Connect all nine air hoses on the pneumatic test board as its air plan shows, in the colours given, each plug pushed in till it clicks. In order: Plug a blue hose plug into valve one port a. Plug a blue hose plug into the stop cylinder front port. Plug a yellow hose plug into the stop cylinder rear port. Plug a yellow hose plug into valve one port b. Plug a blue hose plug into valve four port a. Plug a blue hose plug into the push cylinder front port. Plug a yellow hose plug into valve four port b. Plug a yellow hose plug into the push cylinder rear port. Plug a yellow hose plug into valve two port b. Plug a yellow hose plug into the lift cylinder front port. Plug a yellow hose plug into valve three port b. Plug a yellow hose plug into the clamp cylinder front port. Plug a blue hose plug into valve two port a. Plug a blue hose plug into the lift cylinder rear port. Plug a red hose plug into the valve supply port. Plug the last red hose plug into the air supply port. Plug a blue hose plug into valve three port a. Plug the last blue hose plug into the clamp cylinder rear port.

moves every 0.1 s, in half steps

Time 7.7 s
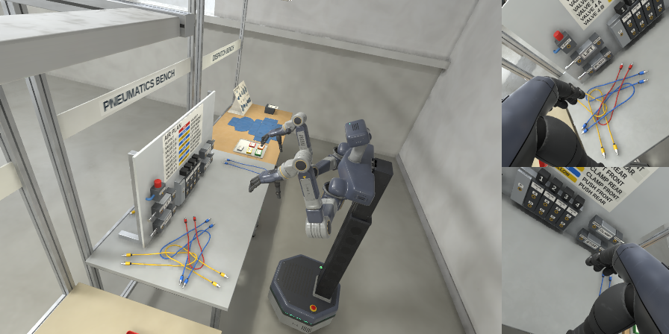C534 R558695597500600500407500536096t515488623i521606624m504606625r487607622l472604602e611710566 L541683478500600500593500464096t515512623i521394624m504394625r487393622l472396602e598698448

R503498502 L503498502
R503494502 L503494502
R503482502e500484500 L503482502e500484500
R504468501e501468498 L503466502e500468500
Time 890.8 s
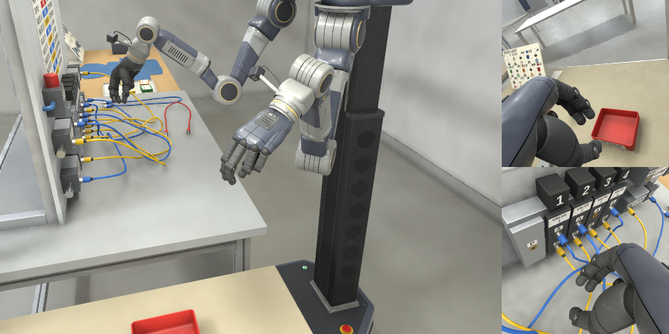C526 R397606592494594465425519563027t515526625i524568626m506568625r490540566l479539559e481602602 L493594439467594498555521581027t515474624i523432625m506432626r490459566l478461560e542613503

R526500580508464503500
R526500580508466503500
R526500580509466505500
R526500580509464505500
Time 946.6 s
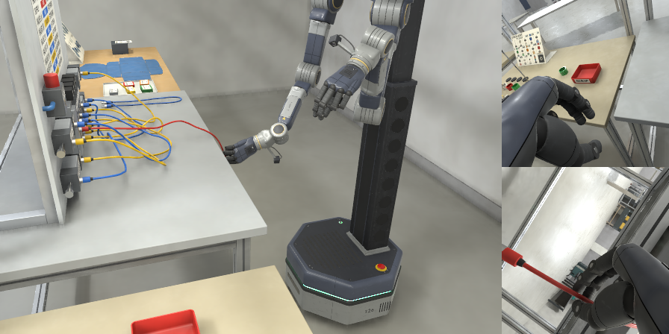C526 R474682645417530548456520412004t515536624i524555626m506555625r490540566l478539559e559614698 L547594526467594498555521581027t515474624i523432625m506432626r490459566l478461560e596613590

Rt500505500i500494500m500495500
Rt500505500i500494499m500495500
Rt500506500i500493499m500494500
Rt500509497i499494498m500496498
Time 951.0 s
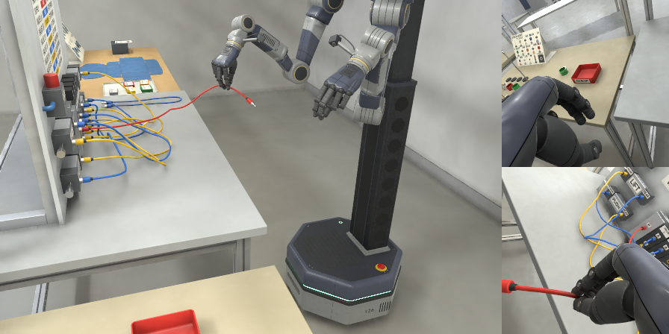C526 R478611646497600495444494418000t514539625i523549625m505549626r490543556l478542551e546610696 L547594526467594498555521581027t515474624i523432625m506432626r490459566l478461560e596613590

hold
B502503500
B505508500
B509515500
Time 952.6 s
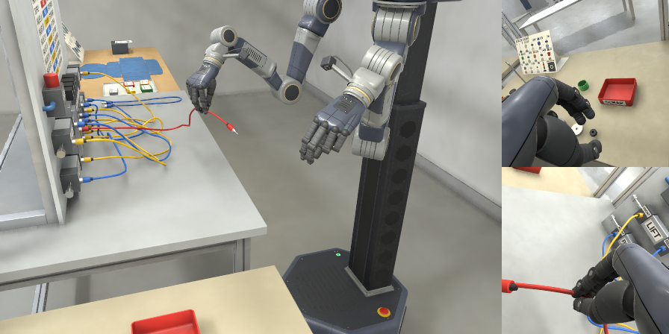C526 R463611577497600495443494418000t514539625i523549625m505549626r490543556l478542551e531610627 L532594457467594498555521581027t515474624i523432625m506432626r490459566l478461560e580613521

B536560499
B535559499
B533557500
B532554500
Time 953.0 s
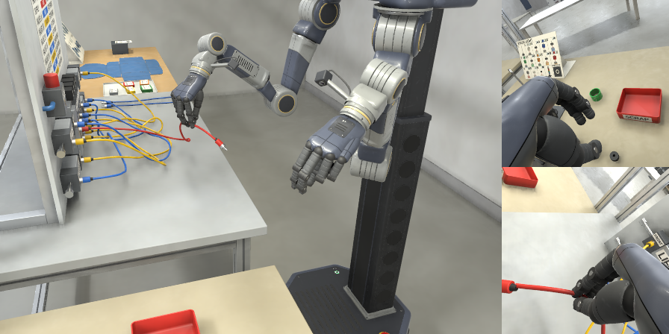C526 R456611548497600495443494418000t514539625i523549625m505549626r490543556l478542551e525610598 L525594428467594498555521581027t515474624i523432625m506432626r490459566l478461560e574613491

B530550500
B527546500
B524541500
B521536499
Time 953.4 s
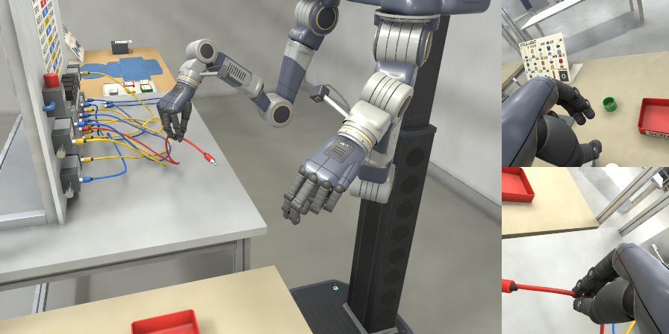C526 R451611527497600495443494418000t514539625i523549625m505549626r490543556l478542551e519610575 L520594407467594498555521581027t515474624i523432625m506432626r490459566l478461560e568613468

B518530499
B515524500
B511517500
B506511500
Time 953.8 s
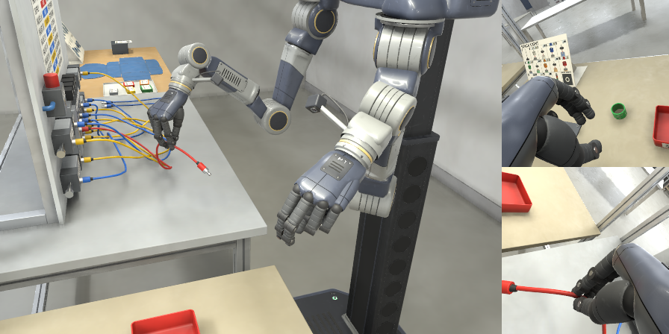C526 R448611512497600495443494418000t514539625i523549625m505549626r490543556l478542551e516610562 L517594392467594499556521581027t515474624i523432625m506432626r490459566l478461560e565613456

hold
hold
R503498505
hold
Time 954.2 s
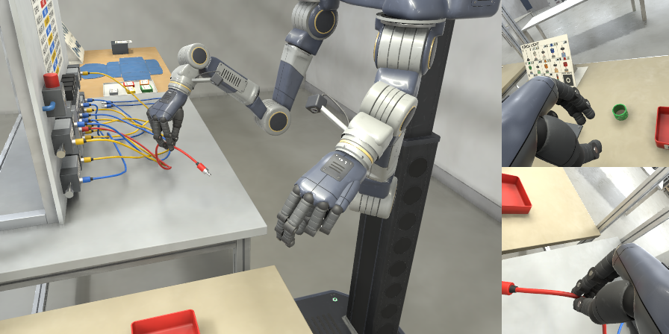C526 R448611512497600495443494418000t514539625i523549625m505549626r490543556l478542551e516610561 L517593392467594498556521580027t515474624i523432625m506432626r490459566l478461560e565613455

hold
hold
hold
hold
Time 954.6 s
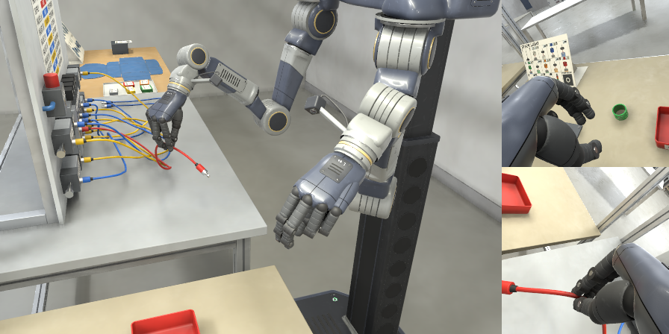C526 R448611511497600495443494418000t514539625i523549625m505549626r490543556l478542551e516610561 L516594391467594498556521581027t515474624i523432625m506432626r490459566l478461560e565613455

hold
hold
hold
R500516509499514498500
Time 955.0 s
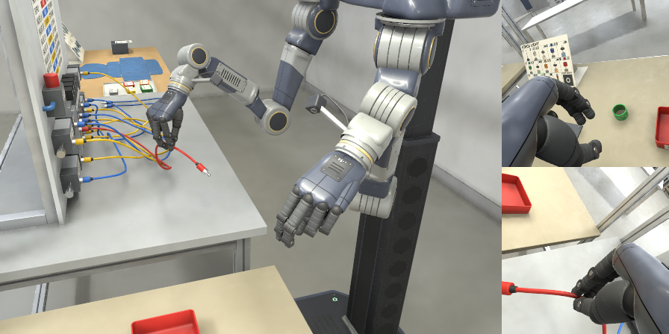C526 R448611511497600495443494418000t514539625i523549625m505549626r490543556l478542551e516610561 L517594391467594498556521581027t515474624i523432625m506432626r490459566l478461560e565613455

R499534518498530496500
R499540522497536495500
R498538525497536495500
R497540523497536495500
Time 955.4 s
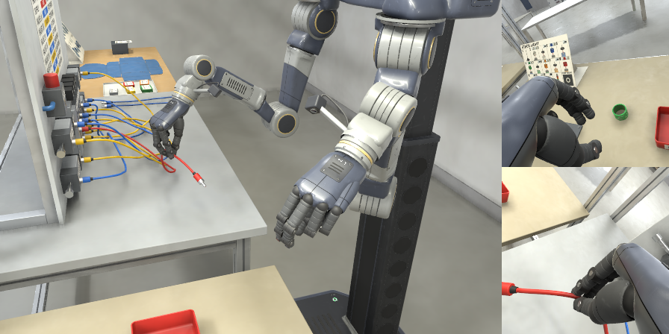C526 R447618515499600494427496432000t514539625i523549625m505549626r490543556l478542551e523613563 L517594391467594498556521581027t515474624i523432625m506432626r490459566l478461560e565613455

R498540521497536495500
R499540522496536495500
R497540523496536495500
R497540523496536495500
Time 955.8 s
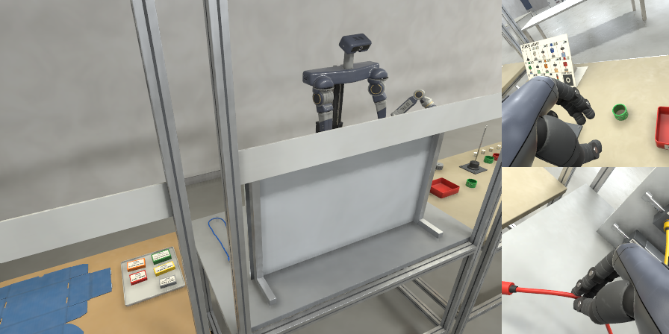C528 R667737657509600503550498414000t514539625i523549625m505549626r490543556l478542551e613723736 L789702738505594467415521548027t515474624i523432625m506432626r490459566l478461560e721721781

R478540497503536497500
R478544497503536497500
R478548497503534497500
R480564498503532497500
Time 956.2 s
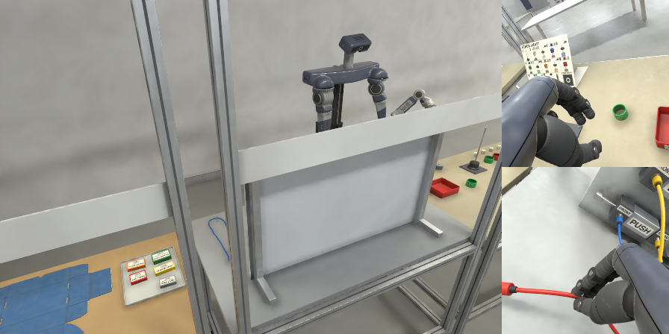C528 R663745656512599503528499404000t514539625i523549625m505549626r490543556l478542551e610724741 L789702738505594467415521548027t515474624i523432625m506432626r490459566l478461560e721721781

R485580499501530497500
R489574498499522498500
R494556500499512498500
R496530501500506500500
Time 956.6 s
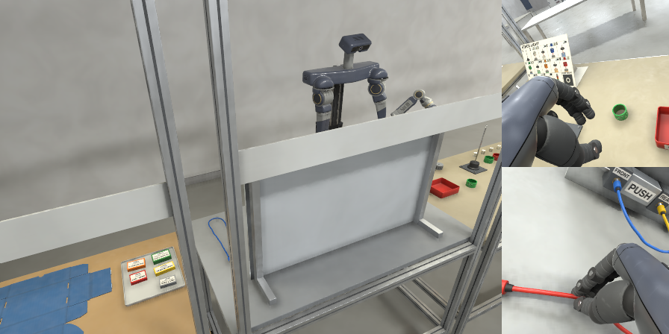C528 R660762655514599501509500400000t514539625i523549625m505549626r490543556l478542551e607724746 L789702738505594467415521548027t515474624i523432625m506432626r490459566l478461560e721721781

hold
hold
hold
hold
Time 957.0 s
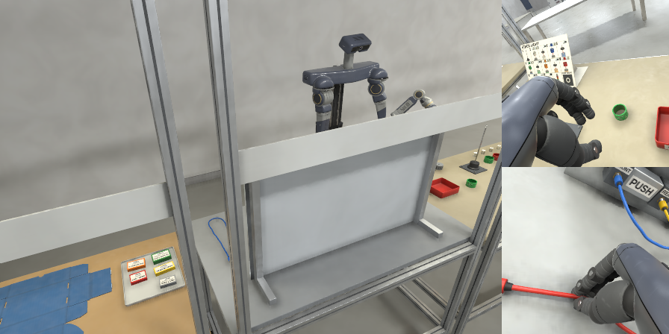C528 R660763655514599501508500400000t514540625i523549625m505549626r490543556l478542551e607724746 L789702738505594467415521548027t515474624i523432625m506432626r490459566l478461560e721721781

hold
Rt505534484m499485491
Rt504523489i498491496m500493494r500500502l500499501
Rt502503497i500507500m501507499r500499504l500499502
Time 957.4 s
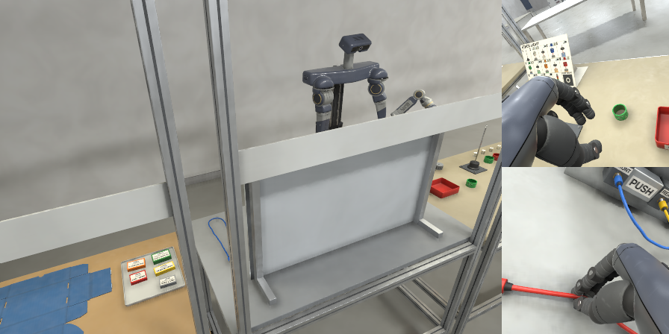C528 R660763655514599501508500400000t514540625i524550625m506550625r490542557l478541552e607724746 L789702738505594467415521548027t515474624i523432625m506432626r490459566l478461560e721721781

Rt501488499i501516500m500518500r500499506l501498507
Rt501484500i499514499m500518500r500499504
Rt500483501i499515499m500514500
Rt500493500i499507500m500504500r500500502l500499503
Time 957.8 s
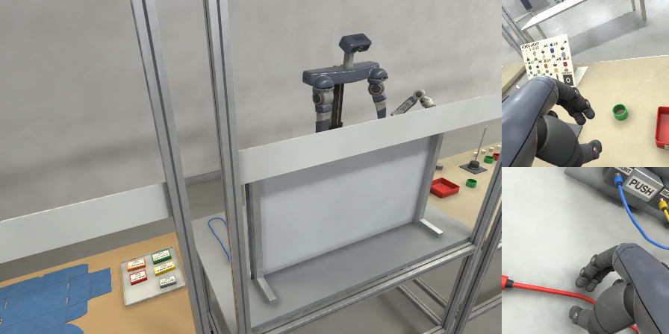C528 R660763655514599501508500400027t515525624i523567625m506569625r490541562l479540558e607724746 L789702738505594467415521548027t515474624i523432625m506432626r490459566l478461560e721721781

Ri500503501
R499496503r500500502
R501480504r500500502
R508460506500496500500t500501501
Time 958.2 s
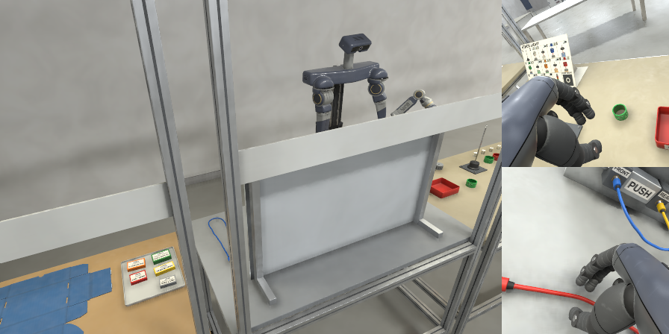C528 R661760656514599501508500400028t515525624i524568626m506568625r490541565l478539560e607724746 L789702738505594467415521548027t515474624i523432625m506432626r490459566l478461560e721721781

R527444510498486501500r500499501
R543440514498478501500r500499501
R553456517496472501500
R557474516496470501500
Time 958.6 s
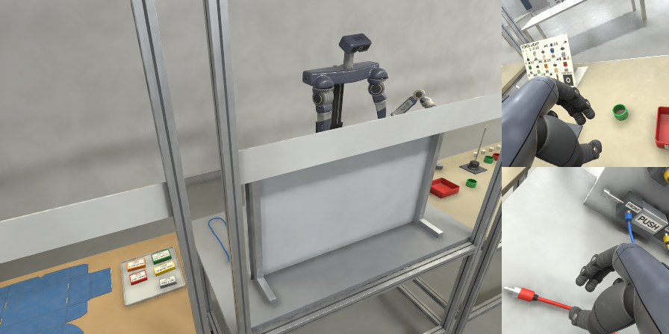C528 R669750658513599501523498403027t515526625i524568626m506568625r490540566l478539560e610724742 L789702738505594467415521548027t515474624i523432625m506432626r490459566l478461560e721721781

R536490511498480501500
hold
hold
R496498501
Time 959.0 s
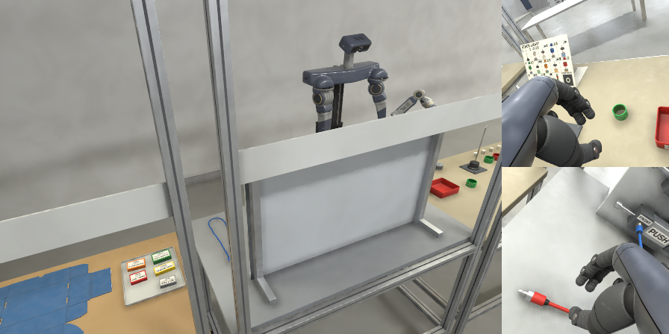C528 R674749659512599502531498405027t515526625i524568626m506568625r490540566l478539560e611724741 L789702738505594467415521548027t515474624i523432625m506432626r490459566l478461560e721721781

R501502504500498500500
R524522515499490498500
R547542526501484496500
R545552524501486497500
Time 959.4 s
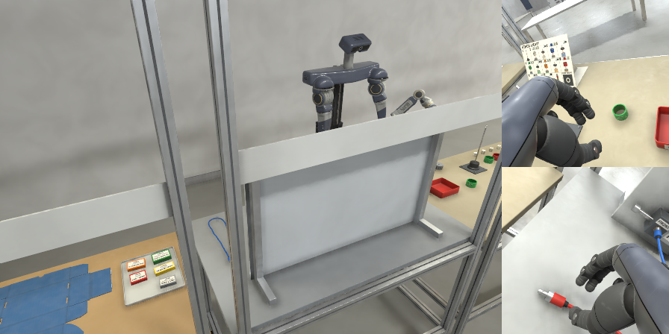C528 R679754662513599503538498407027t515526625i524568626m506568625r490540566l478539560e611724741 L789702738505594467415521548027t515474624i523432625m506432626r490459566l478461560e721721781

R529552517499492498500
R514542510499496498500
R502530506
R496514501
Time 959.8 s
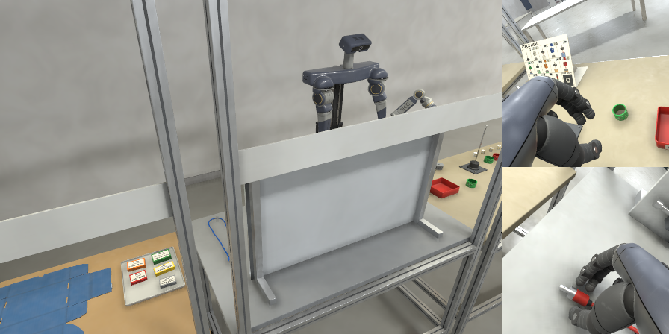C528 R684763664514599503542497409027t515526625i524568626m506568625r490540566l478539560e611724742 L789702738505594467415521548027t515474624i523432625m506432626r490459566l478461560e721721781

R498504501
R498502501
hold
Rt500505500i500495500m500496501
Rt500506500i500494500
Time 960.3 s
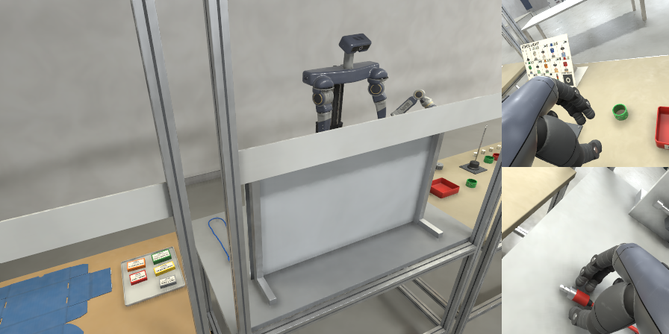C528 R684763664514599503541497409024t515527625i524566626m506566626r490540566l478539560e611724742 L789702738505594467415521548027t515474624i523432625m506432626r490459566l478461560e721721781

Ri500494500m500495500
Rt500506500i500494500m500494500
Rt500505500i500494500m500494500
Rt500503500m500495500
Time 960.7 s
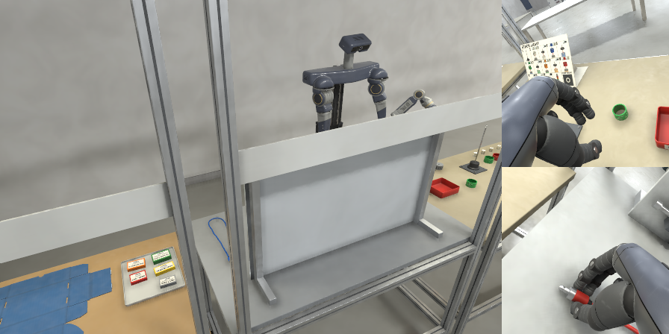C528 R684763664514599503541497409013t515532625i524560626m507561626r490540566l478539560e611724742 L789702738505594467415521548027t515474624i523432625m506432626r490459566l478461560e721721781

Rt500500499i500499499
Rt501512496i499493498m499496498r500500499l500500499
Rt502522492i498489496m499492496r500500497l501500497
Rt503529489i497486495m499489495
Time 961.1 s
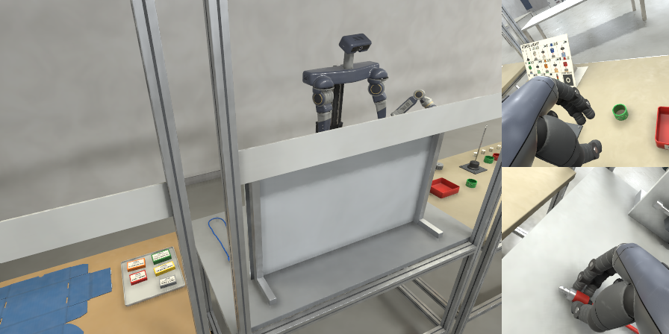C528 R684763664514599503541497409010t515534624i524559626m506559625r490540564l479539558e611724742 L789702738505594467415521548027t515474624i523432625m506432626r490459566l478461560e721721781

Rr500500497l501501497
R496500501t503526489m500489494r500500497l501501497
R494488500i498486494
R489470498m499488494r500500497l500500498
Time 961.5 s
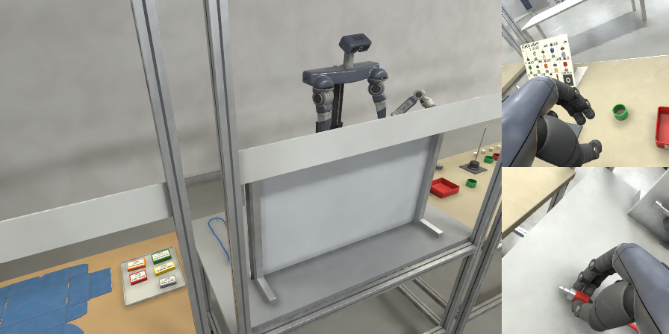C528 R683763664514599503541497409009t515535624i524559626m507560625r490540561l479540555e611724742 L789702738505594467415521548027t515474624i523432625m506432626r490459566l478461560e721721781

R485444495r500501497l500500498
R483432495
R488454496r500501498l500501498
R494484500
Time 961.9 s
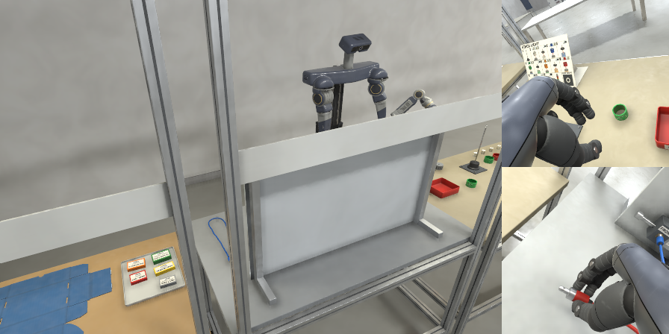C528 R681751663514599503541497409009t515535624i524558626m506560625r490541558l479540552e611724741 L789702738505594467415521548027t515474624i523432625m506432626r490459566l478461560e721721781

R498498501
Rr499501499l500501499
R497494499500502500500
R492468490502512499500
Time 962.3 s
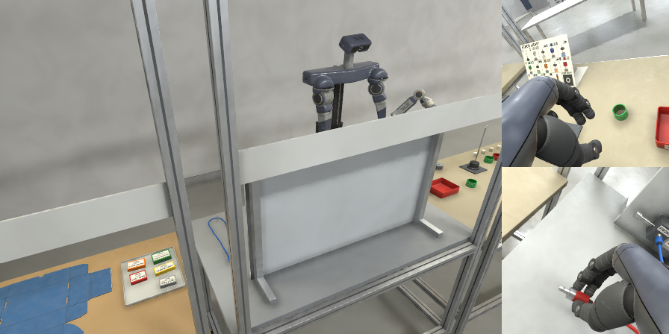C528 R681750663514599504540498408009t515535624i524558626m506559625r490542557l478541551e612723740 L789702738505594467415521548027t515474624i523432625m506432626r490459566l478461560e721721781

R487438481506522498500t503525490r500501499
R483422476508530497500
R482420473508532497500
R482422473507532495500
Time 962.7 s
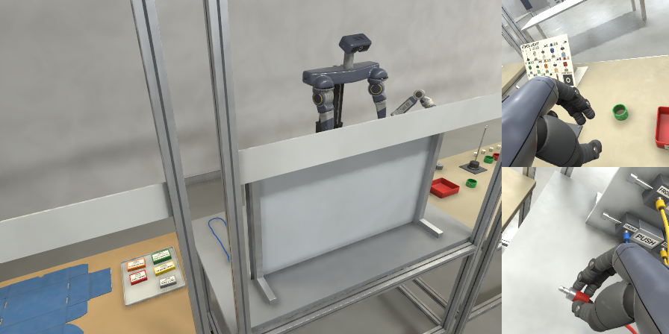C528 R678734657517598505518502402009t515535624i524558625m506559625r490543556l478541551e618721734 L789702738505594467415521548027t515474624i523432625m506432626r490459566l478461560e721721781

R479426471507532495500
R479432469507532495500
R479440469507534495500
R478450468505534496500
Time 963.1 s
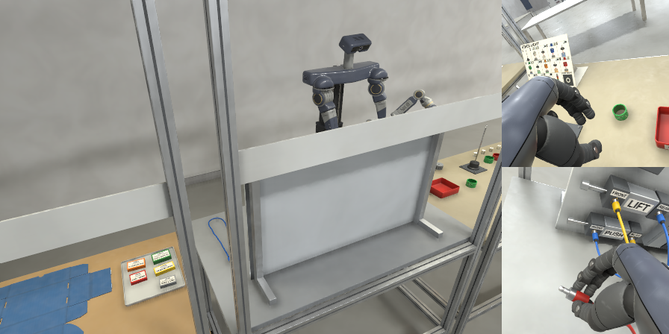C528 R673720650523597505493506400009t515535624i524558625m506559625r490543556l478541551e625717725 L789702738505594467415521548027t515474624i523432625m506432626r490459566l478461560e721721781

R477458466504532494500
R477466466504532494500
R477470464504532494500
R475474464504532494500
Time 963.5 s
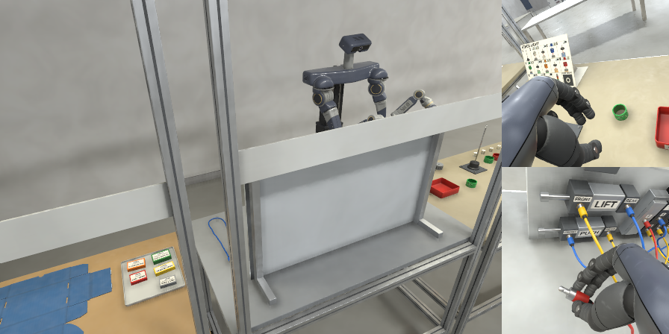C528 R669713642528596502469511405009t515535624i524558625m506559625r490543556l478541551e631712718 L789702738505594467415521548027t515474624i523432625m506432626r490459566l478461560e721721781

R475474464504532494500
R475474464502532493500
R475472466502534493500
R479470469502534493500
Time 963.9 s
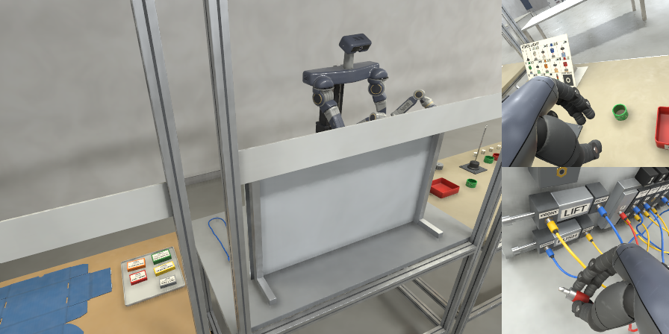C528 R664707634533594496447515416009t515535624i524558625m506560625r490543556l478541551e634707712 L789702738505594467415521548027t515474624i523432625m506432626r490459566l478461560e721721781

R479468469502532493500
R479468471502532493500
R480466473501532491500
R481462475499532492500
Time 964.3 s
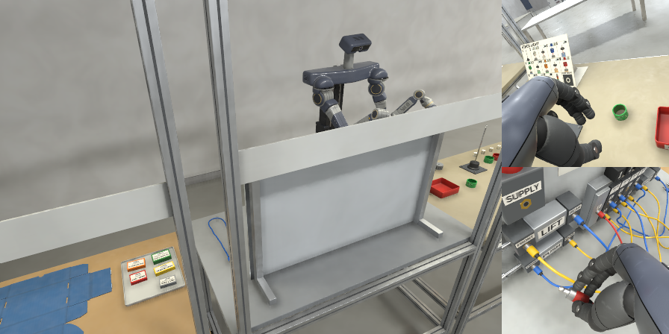C528 R660700627537592489430520432009t515535624i524558625m506560625r490543556l478541551e638700706 L789702738505594467415521548027t515474624i523432625m506432626r490459566l478461560e721721781

R482462474500532494500
R486464471500534494500
R489470468499534492500
R499482456497530492500
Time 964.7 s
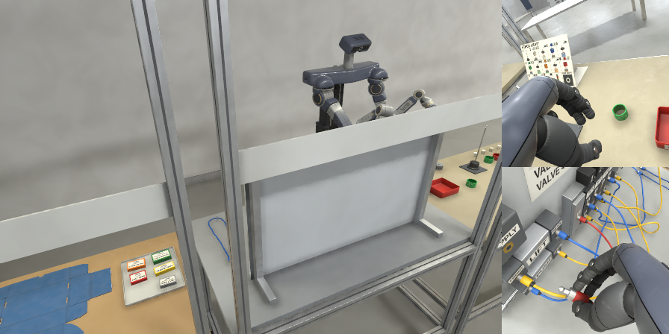C528 R658693619538590479416524451009t515535624i524558625m506560625r490543556l478541551e641692701 L789702738505594467415521548027t515474624i523432625m506432626r490459566l478461560e721721781

R508496446498528494500
R512506449499520496500
R511510460499512496500
R507508478499506498500
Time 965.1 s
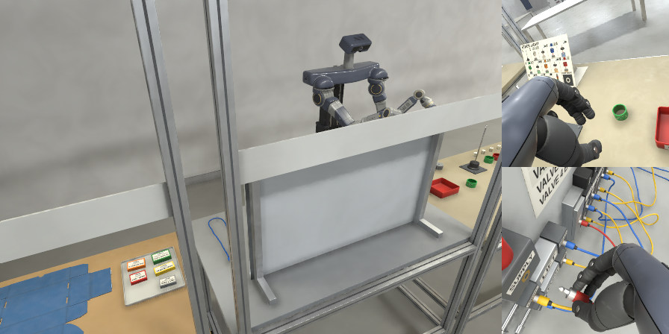C528 R661694609537589474411526462009t515535624i524558625m506560625r490543556l478541551e643684696 L789702738505594467415521548027t515474624i523432625m506432626r490459566l478461560e721721781

hold
hold
R499498504497500499500
R499498503t505526489i496486494
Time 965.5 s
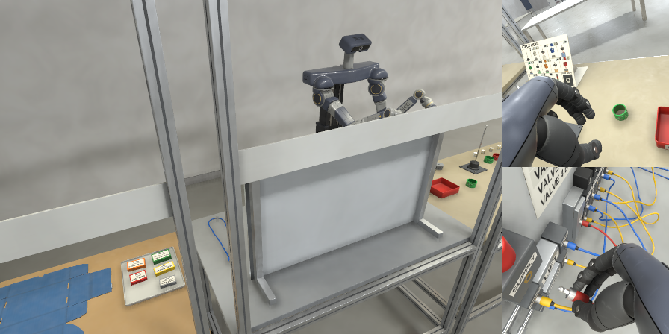C528 R661694608537589473411526463009t515535624i524558625m506559625r490543556l478541551e643683696 L789702738505594467415521548027t515474624i523432625m506432626r490459566l478461560e721721781

hold
hold
hold
hold
